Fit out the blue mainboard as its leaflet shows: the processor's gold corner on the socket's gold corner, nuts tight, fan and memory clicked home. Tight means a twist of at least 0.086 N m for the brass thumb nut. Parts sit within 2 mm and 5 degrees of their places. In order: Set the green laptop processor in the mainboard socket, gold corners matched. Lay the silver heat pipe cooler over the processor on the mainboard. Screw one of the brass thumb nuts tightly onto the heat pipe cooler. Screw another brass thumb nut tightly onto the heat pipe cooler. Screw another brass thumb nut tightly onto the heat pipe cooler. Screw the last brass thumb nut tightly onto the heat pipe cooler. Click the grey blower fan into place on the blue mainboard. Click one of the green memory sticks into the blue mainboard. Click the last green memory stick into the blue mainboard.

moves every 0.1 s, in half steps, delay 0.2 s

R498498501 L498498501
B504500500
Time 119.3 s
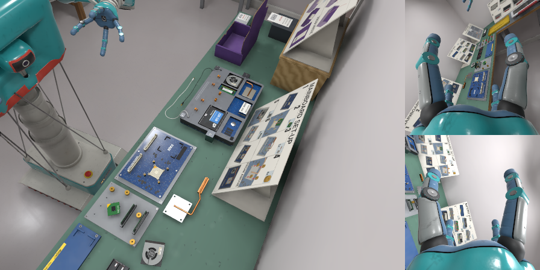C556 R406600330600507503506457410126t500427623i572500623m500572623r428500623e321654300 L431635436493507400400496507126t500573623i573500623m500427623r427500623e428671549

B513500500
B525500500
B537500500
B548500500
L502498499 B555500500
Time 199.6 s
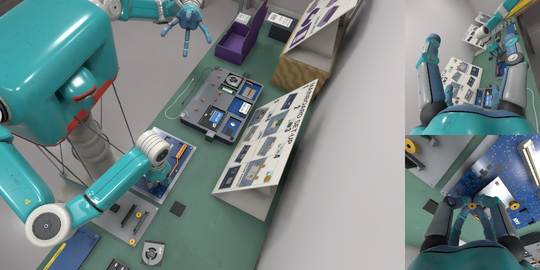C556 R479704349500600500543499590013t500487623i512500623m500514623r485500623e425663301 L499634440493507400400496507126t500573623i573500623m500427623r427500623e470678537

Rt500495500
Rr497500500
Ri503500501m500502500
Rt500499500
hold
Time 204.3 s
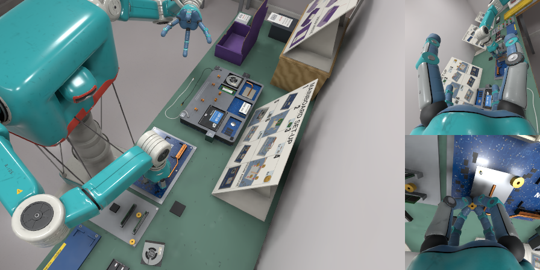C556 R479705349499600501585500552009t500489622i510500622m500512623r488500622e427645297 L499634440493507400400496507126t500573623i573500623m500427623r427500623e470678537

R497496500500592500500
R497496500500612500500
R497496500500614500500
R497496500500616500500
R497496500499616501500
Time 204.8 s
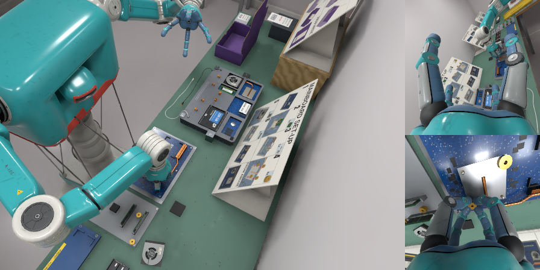C556 R479705349500600501600500497009t500489622i510500622m500512623r488500622e427646297 L499634440493507400400496507126t500573623i573500623m500427623r427500623e470678537

R497496500499616501500
R497496500500618500500
R494496500500618500500
R494496500500616500500
R496496501499616501500
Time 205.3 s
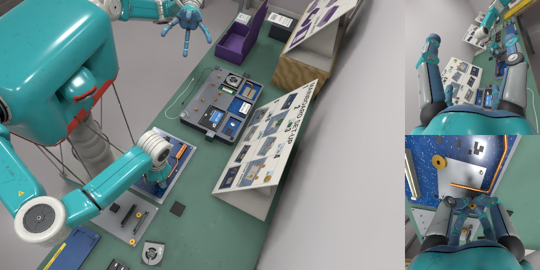C556 R480705349500600501543501410009t500489622i511500622m500512622r488500622e427649298 L499634440493507400400496507126t500573623i573500623m500427623r427500623e470678537

R496496501499614501500
R496496501500614500500e496520501
R496496501500616500500
R494496503500616500500
R494496503500618500500
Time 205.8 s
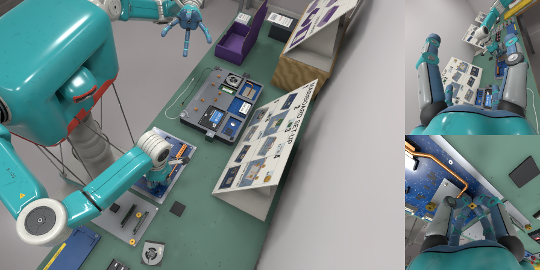C556 R480705349500600501440501420009t500489622i511500622m500512622r488500622e426652298 L499634440493507400400496507126t500573623i573500623m500427623r427500623e470677537

R494496503499616501500
R494496503499616501500
R496496501500616500500t500514491m500480487r520500488
R496496501500616500500
R497496503500614500500
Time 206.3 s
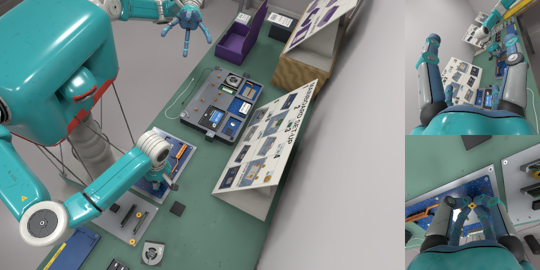C556 R479705349500600500402500518009t500489623i511500622m500511622r488500622e426656299 L499634440493507400400496507126t500573623i573500623m500427623r427500623e470677537

R497496503500616500500
R497496503500616500500
R497496503500616500500e501504501
R497496503500616500500
R496496501500608500500t500511494i484500490m500484491r516500491
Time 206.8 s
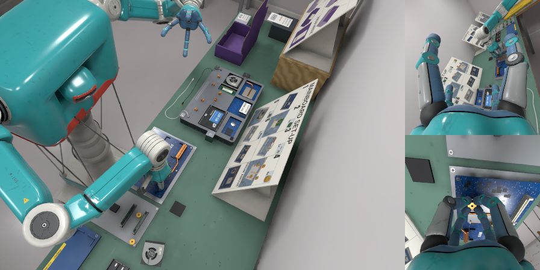C556 R479705349501600500470500596009t500489622i510500622m500511622r488500622e425660300 L499634440493507400400496507126t500573623i573500623m500427623r427500623e470677537

R496496501501566501500t500504498i494500497m500494497r506500497
R497496500501524501500t500499500i501500500m500501500r499500500
Rt500498500i502500500m500502500r498500500
Rt500497500i503500500m500503500r497500500
Rt500496500i504500500m500503500r497500500
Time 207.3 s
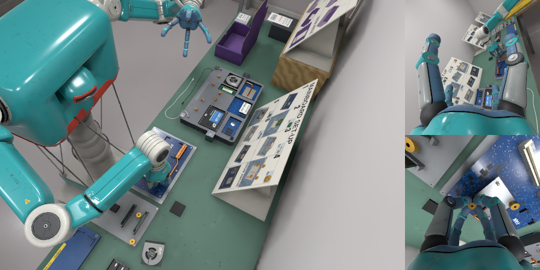C556 R479705349500600501543499590011t500488622i511500622m500513623r486500623e425662300 L499634440493507400400496507126t500573623i573500623m500427623r427500623e470678537

Rt500495501i507500501m500505500r495500500
Rt500495501r496500500
hold
Rt500498500m500502500
Ri501500500
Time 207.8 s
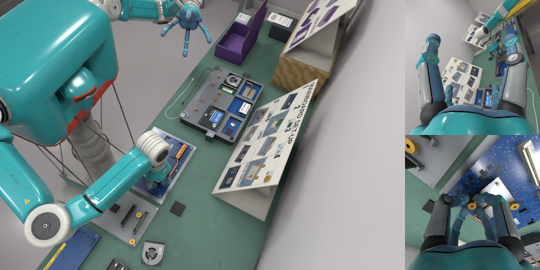C556 R479705349500600501543499591022t500482623i517500623m500518623r481500623e425662300 L499634440493507400400496507126t500573623i573500623m500427623r427500623e470678537

hold
Ri501500500
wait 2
R499494501
R499490501500492500500
R499490501499452499500
R499492501499408499500
R500494500500388500500
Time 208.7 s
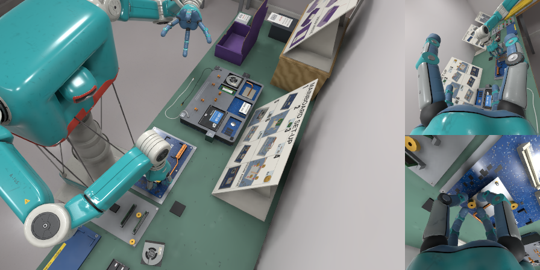C556 R479704349500600501536499593026t500480623i520500623m500520623r480500623e425661300 L499634440493507400400496507126t500573623i573500623m500427623r427500623e470678537

R500496500500384500500
R499496501501384499500
R499496501501384499500
R499496499500384500500
R499498499500384500500
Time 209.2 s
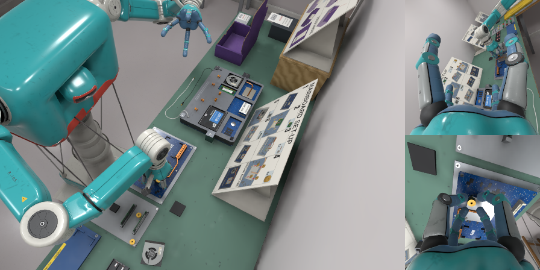C556 R479703349500600501437500578026t500480623i520500623m500520623r480500623e426656299 L499634440493507400400496507126t500573623i573500623m500427623r427500623e470678537

R499498501500384500500
R499496501500384500500
R499496501501384499500
R500498500501384499500
R499498499500384500500
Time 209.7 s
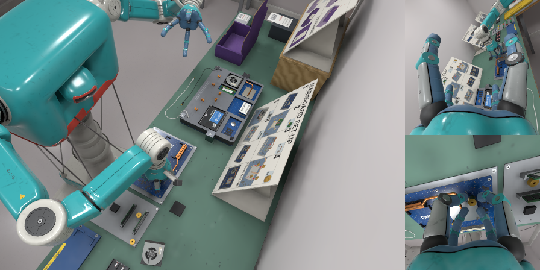C556 R479703349500600500402500479026t500480623i520500623m500520623r480500623e427652298 L499634440493507400400496507126t500573623i573500623m500427623r427500623e470678537

R499496501500384500500
R499496501501386499500
R500498500501384499500
R499498499500382500500
R499496501500384500500
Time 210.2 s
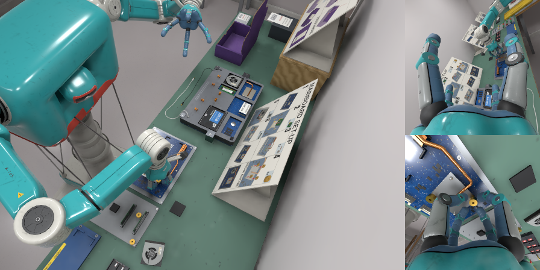C556 R479703349500600501473501404026t500480623i520500623m500520623r480500623e427649298 L499634440493507400400496507126t500573623i573500623m500427623r427500623e470678537

R499496501501384499500
R499498501500384500500
R497498500500384500500
R500496500500384500500
R500498500501384499500
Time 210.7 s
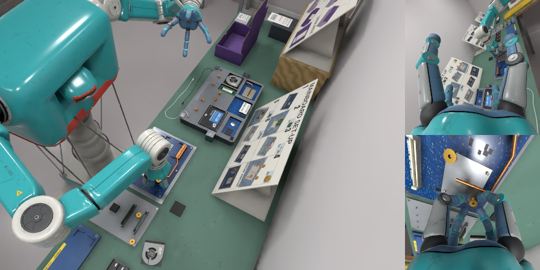C556 R479703349500600500574501432026t500480623i520500623m500520623r480500623e427647297 L499634440493507400400496507126t500573623i573500623m500427623r427500623e470678537

R499500501501384499500
R497504500500384500500
R500504500500392500500t500504500i495500500m500496500r504500500
R500502500500432500500t500505500m500495500r505500500
R499500501t500505500i494500500
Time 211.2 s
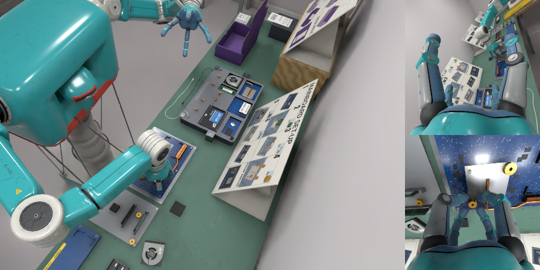C556 R479704349500600501594500534026t500480623i520500623m500520623r480500623e427645297 L499634440493507400400496507126t500573623i573500623m500427623r427500623e470678537

R499498501500496500500t500505500i494500500m500495500r505500500
Rt500505500i494500500m500495500r505500500
R497498500t500505500i494500500m500495500r505500500
Rt500500499i493500500m500499500r500500499
Rt500506496i490500494m500490494r511500494
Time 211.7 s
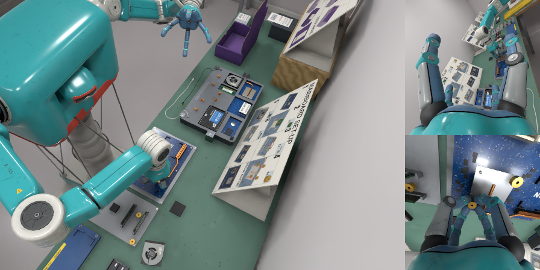C556 R479704349500600501585500552013t500487624i513500624m500514624r485500624e427645297 L499634440493507400400496507126t500573623i573500623m500427623r427500623e470678537

Rt500513492i481500487m500480488r520500488
hold
hold
R499498499t500511494
R499500499499508499500
R499500499500548500500t500512493i482500488m500481488r520500488
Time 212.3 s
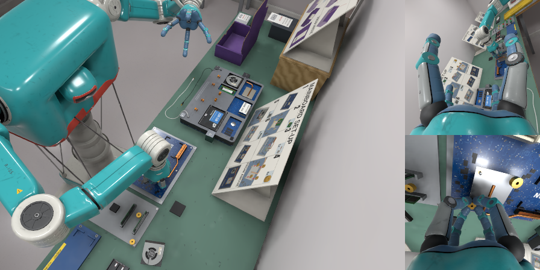C556 R479705349500600501585500552010t500489622i510500623m500512623r486500623e427645297 L499634440493507400400496507126t500573623i573500623m500427623r427500623e470678537

R499500499500592500500t500514492i480500486m499478486r522500486
R499500499500612500500t500515491i477500484m499476484r524500485
R497498500499616501500t500516490i476500483r524500484
R497498500499616501500
R497500500500618500500m499475483
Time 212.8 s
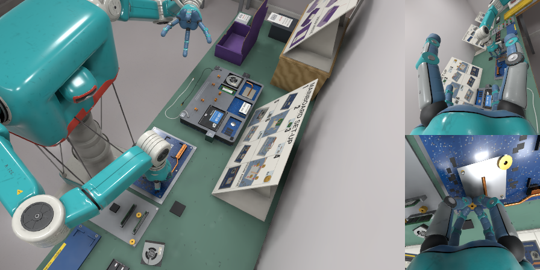C556 R479705349500600501600500497009t500489622i510500623m500512622r488500622e427646297 L499634440493507400400496507126t500573623i573500623m500427623r427500623e470678537

R496498499500618500500
R496498499500616500500
R496500499500616500500
R494498500500616500500
R494498500500618503500
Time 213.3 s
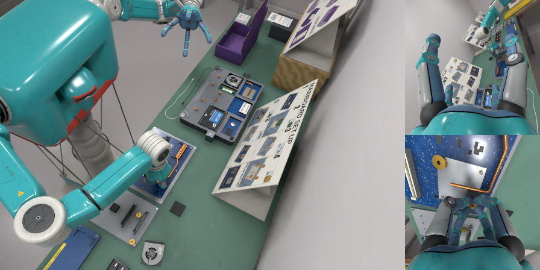C556 R479705349500600501543500410009t500489622i510500623m500512622r488500622e427649298 L499634440493507400400496507126t500573623i573500623m500427623r427500623e470678537

R496500501500618503500
R496500501499618501500
R494498500500618500500
R494498500500616500500m500476484r523500486
R494500503499616501500
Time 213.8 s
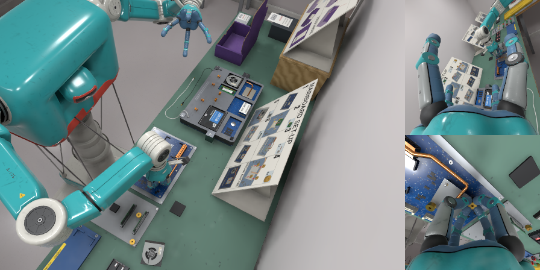C556 R480705349500600501440500420009t500489622i511500623m500512622r488500622e427651298 L499634440493507400400496507126t500573623i573500623m500427623r427500623e470678537

R494500503499618501500
R494500503501618501500
R494500503501618501500
R494500503499618501500
R496500501499618501500
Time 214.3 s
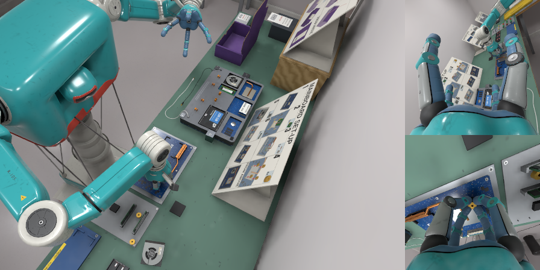C556 R479705349500600501401500517009t500489622i511500623m500511622r488500622e426654298 L499634440493507400400496507126t500573623i573500623m500427623r427500623e470678537

R496500501500618500500
R497500503500618500500e497526508
R497500503500618500500r525500484
R501500504500618500500i479500486r527500483
R501500501499610501500
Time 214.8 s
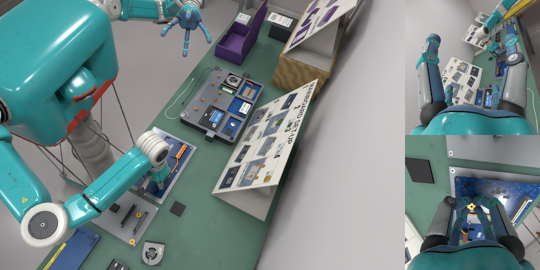C556 R479705349500600500470500595008t500489622i508500622m500511622r485500624e425659299 L499634440493507400400496507126t500573623i573500623m500427623r427500623e470677537

R501498501500570500500
Ri481500487m499480486r528500481
R503498497500506500500m499480486r529500481
R503496497i482500488m498480486
Rm498480486
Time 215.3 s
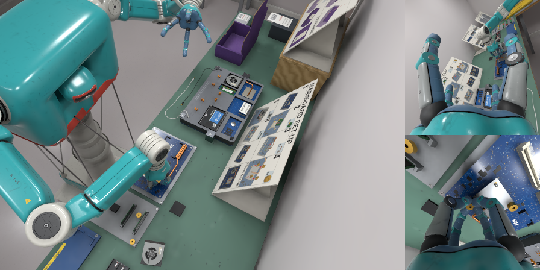C556 R479705349500600500542500591007t500489622i507500621m500510622r484500624e425663301 L499634440493507400400496507126t500573623i573500623m500427623r427500623e470677537

Rt499516490m498480486
Rt499516490m497480486r529499480
Rt499516490i482499488m497480486
Rt499512493i486499492m498484490r523499486
Rt500504498i495500497m499494497r509500496
Rt500499500i501500500m500501500r499500500
Rt500498500i502500500m500502500r498500500
Rt500497500i503500500m500503500r497500500
R501496499t500496500i503500500m500503500r496500500
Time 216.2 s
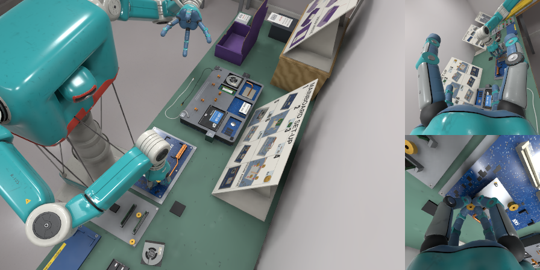C556 R479705349500600500543500590011t500488623i509500622m500512622r483500624e425663301 L499634440493507400400496507126t500573623i573500623m500427623r427500623e470677537

Rt500494500i509500500m500506500r497500499
Ri511500500m500507500
Ri508500501m500505500r500500499
Rt500498501
R499496501i501500501m500501501
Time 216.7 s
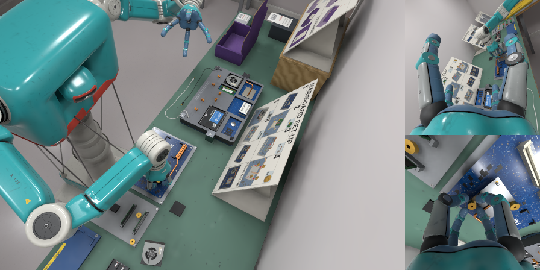C556 R479705349500600500543500590024t500481623i518500622m500519622r479500623e425663301 L499634440493507400400496507126t500573623i573500623m500427623r427500623e470677537

R499486501500498500500
R499474499500492500500t500501500
R496468490500468500500i499500500m500499500r501500500
R492468480500442500500e492456475
R487472462500424500500e482450465
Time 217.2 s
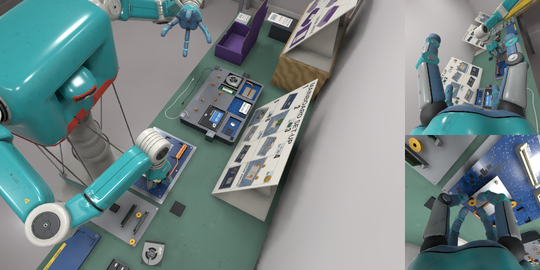C556 R479701349500600500538500593027t500480623i521500623m500521623r480500623e426661301 L499634440493507400400496507126t500573623i573500623m500427623r427500623e470677537

R483478449500416500500t500499500
R480486443501412501500
R479488442503412500500
R479492439500410500500
R479494439499410499500
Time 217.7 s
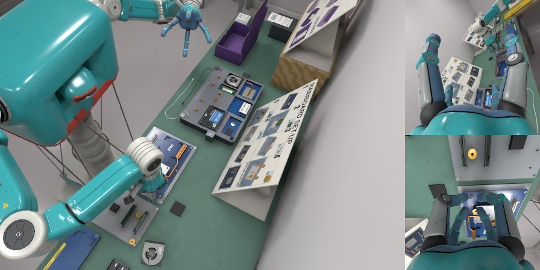C556 R475696336500600500465500593026t500480623i520500623m500520623r480500623e420652292 L499634440493507400400496507126t500573623i573500623m500427623r427500623e470678537

R480496441500412500500
R479498439500412500500
R479500439500412500500
R480502441500410500500
R480504441500410500500
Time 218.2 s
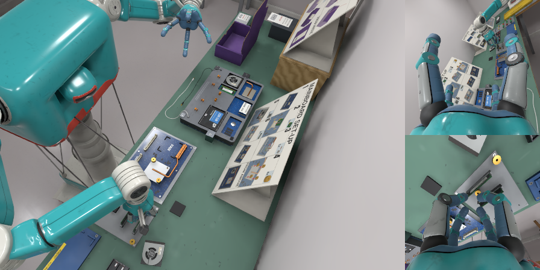C556 R470696320500600500407500536027t500480623i520500623m500520623r480500623e407648284 L499634440493507400400496507126t500573623i573500623m500427623r427500623e470678537

R480508443500412500500
R483512449500414500500
R486516458500420500500
R490516473500444500500
R494514486500468500500
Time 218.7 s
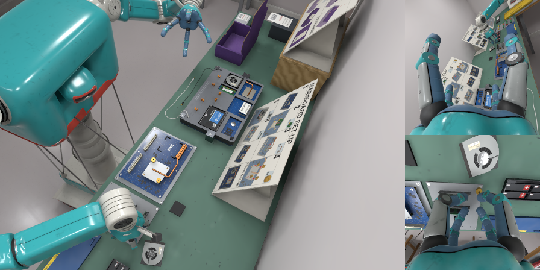C556 R465699305500600500410500457027t500480623i520500623m500520623r480500623e397645280 L499634440493507400400496507126t500573623i573500623m500427623r427500623e470678537

R497510497500486500500
R499504501
R499500501
hold
hold
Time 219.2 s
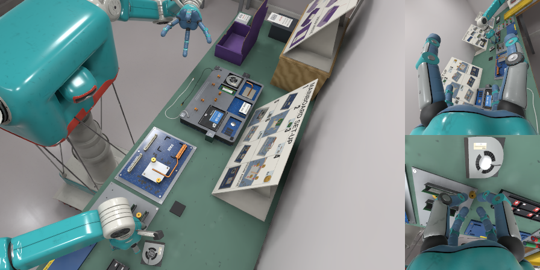C556 R464702302500600500421500438027t500480623i520500623m500520623r480500623e395646279 L499634440493507400400496507126t500573623i573500623m500427623r427500623e470678537

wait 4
R500506500
R501518501
R501524501
R500524500
R500520500
R499516501
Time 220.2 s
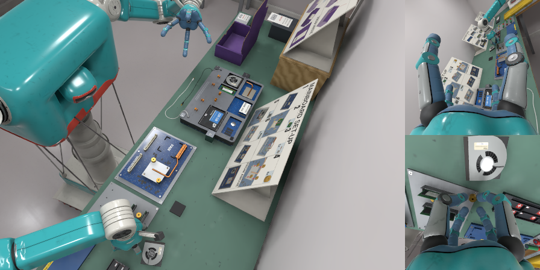C556 R464706302500600500421500438027t500480623i520500623m500520623r480500623e395648279 L499634440493507400400496507126t500573623i573500623m500427623r427500623e470678537

R499510501
R500504500
hold
hold
Rt500505500i496500500m500496500r504500500
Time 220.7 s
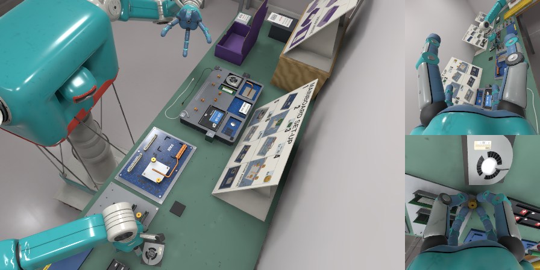C556 R465710302500600500421500438027t500480623i520500623m500520623r480500623e395650280 L499634440493507400400496507126t500573623i573500623m500427623r427500623e470678537

Rt500506500m500495500r505500500
Rt500506500i495500500m500495500r505500500
Rt500506500i495500500m500495500r505500500
Rt500506500i495500500m500495500r505500500
Rt500506500i495500500m500494500r505500500
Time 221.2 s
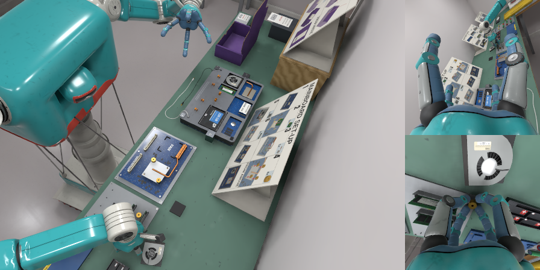C556 R465710302500600500421500438016t500486623i516500623m500515623r485500623e395650280 L499634440493507400400496507126t500573623i573500623m500427623r427500623e470678537

Rt500501500i495500500m500499500r501500500
Rt500503498i498500499m500496498r503500498
Rt500508495i491500495m500488494r511500494
Rt500513493i485500491m500482490r518500490
R499494501t500512494i486500492m500483491r516500492
R499480501t500511494m500484491r515500492
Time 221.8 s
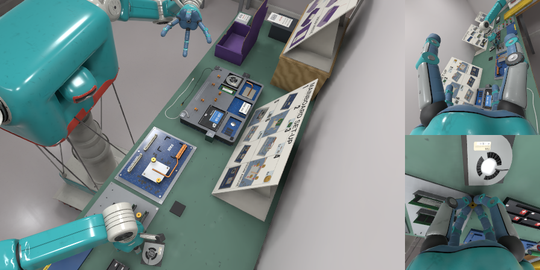C556 R465710302500600500421500438011t500489624i512500623m500513624r487500623e395650280 L499634440493507400400496507126t500573623i573500623m500427623r427500623e470678537

R499466501
R499460501r514500492
R499464501
R500478500
hold
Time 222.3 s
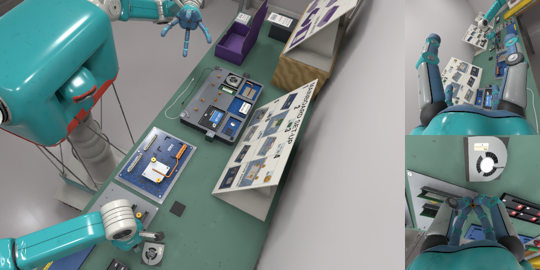C556 R464705302500600500421500438010t500490623i511500623m500513624r488500623e395648279 L499634440493507400400496507126t500573623i573500623m500427623r427500623e470678537

hold
hold
R497488503500476500500
R499480507500450500500
R500478517500430500500
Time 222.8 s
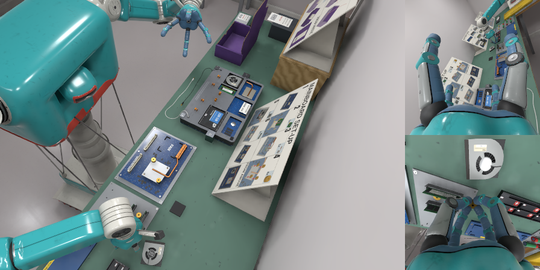C556 R465702302500600500423500437010t500490623i511500623m500513624r488500623e395646279 L499634440493507400400496507126t500573623i573500623m500427623r427500623e470678537

R500480528500418500500
R501482541500414500500t500511494i486500492m500483491r515500492
R501484550501414501500t500513493i484500490m500481489r517500490
R501488555501412501500i483500490r518500490
R503490557500412500500t500515492i482500489m500479487r520500489
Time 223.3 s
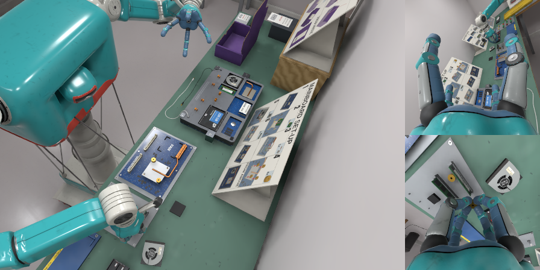C556 R465697309500600500483500401010t500490623i511500623m500513624r488500623e397645280 L499634440493507400400496507126t500573623i573500623m500427623r427500623e470678537

R503492559500412500500
R503494559500414500500r520500488
R503496559500414500500
R501496558500412500500
R501498558500412500500
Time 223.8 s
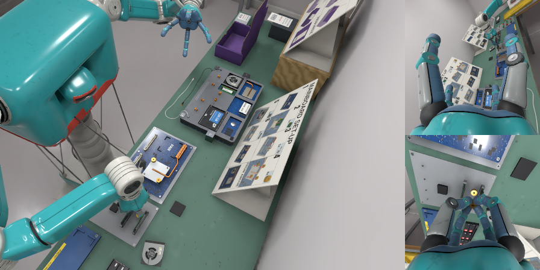C556 R466696325500600499562500421009t500490624i511500623m500513623r488500623e405645283 L499634440493507400400496507126t500573623i573500623m500427623r427500623e470678537

R501500561500412500500
R501500561500414500500
R503502559500414500500
R503506557500412500500
R501508555500412500500
